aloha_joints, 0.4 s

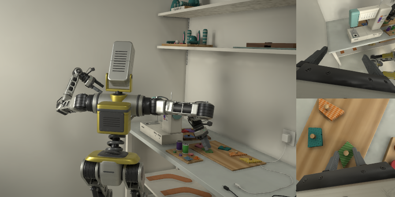R joints 81 118 -103 132 -124 90 129, 160 -534 34, -17 -45 -88, -94 34 0, 42. L joints 62 45 -12 90 -80 100 -47, 489 238 317, 28 -77 -57, -96 -18 -23, 110. Torso joints 322. Base. Camera -1688 -405 646, 98 13 -17, 14 -99 3
[1.090, 0.781, -0.217, 1.573, -1.388, 1.741, -0.812, 1.00, 1.414, 2.066, -1.796, 2.312, -2.169, 1.563, 2.248, 0.39, 0.322, 0.000, 0.000, 0.000]

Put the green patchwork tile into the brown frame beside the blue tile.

[1.090, 0.781, -0.217, 1.573, -1.388, 1.741, -0.812, 1.00, 1.414, 2.066, -1.796, 2.312, -2.169, 1.563, 2.248, 0.01, 0.322, 0.000, 0.000, 0.000]
